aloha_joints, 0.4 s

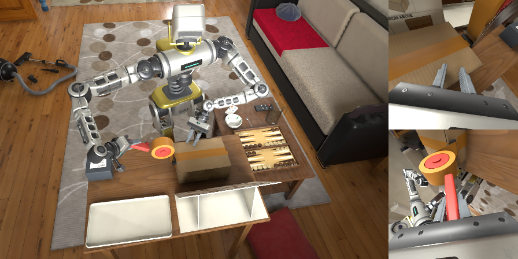R joints 42 91 -58 89 146 -99 -3, 284 -378 251, -28 81 -51, -19 -57 -80, 22. L joints 60 21 -104 122 12 -55 61, 309 -103 120, 37 -65 -66, -87 -50 0, 30. Torso joints 445. Base. Camera 1025 -552 1215, -54 35 -76, 50 87 4
[1.051, 0.373, -1.814, 2.128, 0.215, -0.951, 1.058, 0.27, 0.728, 1.585, -1.004, 1.556, 2.540, -1.723, -0.054, 0.20, 0.445, 0.000, 0.000, 0.000]

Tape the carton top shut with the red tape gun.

[1.048, 0.368, -1.823, 2.109, 0.230, -0.950, 1.055, 0.27, 0.691, 1.537, -1.034, 1.525, 2.535, -1.680, -0.115, 0.10, 0.444, 0.000, 0.000, 0.000]
